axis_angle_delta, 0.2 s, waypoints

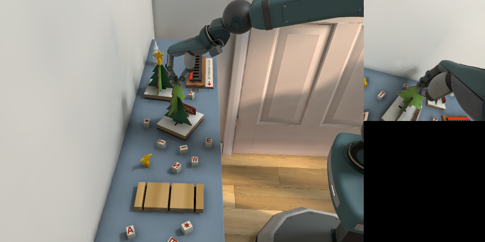R 619 9 180, 17 16 -97, 96 -24 13, 0, tips 15 38 124, 24 52 125, 7 51 125. Base. Camera 428 679 660, 19 -71 -67, -97 -25 -1

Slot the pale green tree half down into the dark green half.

position: 0.0 0.0 -0.7; rotation: -0.11 0.99 0.00 0.2; thumb: 0.1 2.5 -1.1; index: -0.3 -1.0 -0.4; middle: -0.2 -1.3 -0.8
base: 0.0 0.0 0.0
